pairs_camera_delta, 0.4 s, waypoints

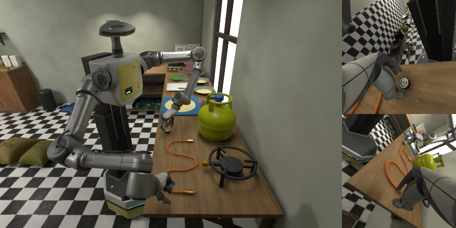R -11 340 712, 43 81 40, 11 -49 87, 17, tips 15 27 134, 16 74 136, 7 47 80, -11 44 71. L -27 92 1232, 2 87 49, 83 -28 48, 54, tips 13 -16 134, 26 -86 136, 7 -86 136, -11 -43 71. Base. Camera 732, -3 -87 -49

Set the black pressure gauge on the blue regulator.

R: position x=+0 y=+0 z=+0 grip=-1 thumb thumb_x=+0 thumb_y=+0 thumb_z=+0 index index_x=-1 index_y=+0 index_z=+0 middle middle_x=+0 middle_y=+0 middle_z=+0 ring ring_x=+0 ring_y=+0 ring_z=+0 | L: position x=+1 y=+25 z=+13 rotation rx=+0.0 ry=+0.0 rz=-0.1 grip=-2 thumb thumb_x=+0 thumb_y=-1 thumb_z=+0 index index_x=+0 index_y=+1 index_z=+0 middle middle_x=+0 middle_y=+1 middle_z=+0 ring ring_x=+0 ring_y=+0 ring_z=+1 | base forward=+0 left=+0 turn_left=+0.0
